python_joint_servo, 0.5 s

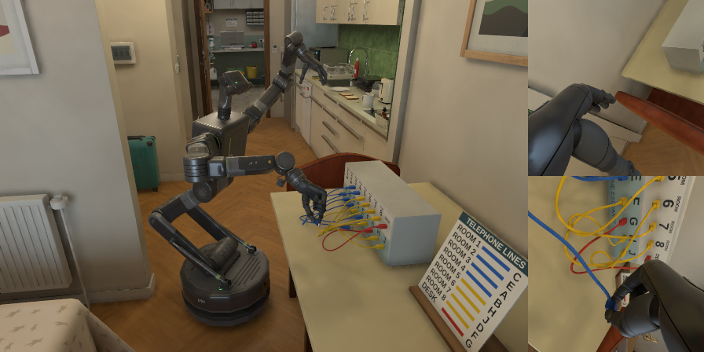R joints 116 61 -104 92 57 -57 -16, 642 -434 936, 34 -69 -64, 79 58 -20, 0, tips 15 37 124, 16 57 125, 6 45 63, -10 42 56, -22 42 51. L joints 156 52 -83 87 101 -112 38, 400 299 1266, 0 0 -100, -100 0 0, 96, tips 15 12 123, 21 -106 124, 4 -106 125, -13 -107 122, -28 -104 102. Torso joints 176. Base. Camera 905 -1456 1557, -37 84 -40, 92 40 -2
right.servo_j([2.024, 1.069, -1.809, 1.607, 0.997, -0.995, -0.274])
right.gripper.move(0.000)
right.move_thumb(0.015, 0.037, 0.124)
right.move_index(0.016, 0.057, 0.125)
right.move_middle(0.006, 0.045, 0.063)
right.move_ring(-0.010, 0.042, 0.056)
right.move_little(-0.022, 0.042, 0.051)
left.servo_j([2.719, 0.908, -1.450, 1.517, 1.766, -1.958, 0.660])
left.gripper.move(0.096)
left.move_thumb(0.015, 0.012, 0.123)
left.move_index(0.021, -0.106, 0.124)
left.move_middle(0.004, -0.106, 0.125)
left.move_ring(-0.013, -0.107, 0.122)
left.move_little(-0.028, -0.104, 0.102)
torso.move(0.176)
base.move(0.000, 0.000, 0.000)

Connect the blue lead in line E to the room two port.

right.servo_j([2.145, 0.961, -1.845, 1.757, 1.223, -1.213, -0.694])
right.gripper.move(0.001)
right.move_thumb(0.019, 0.065, 0.111)
right.move_index(0.021, 0.030, 0.112)
left.servo_j([2.722, 0.906, -1.449, 1.513, 1.766, -1.960, 0.658])
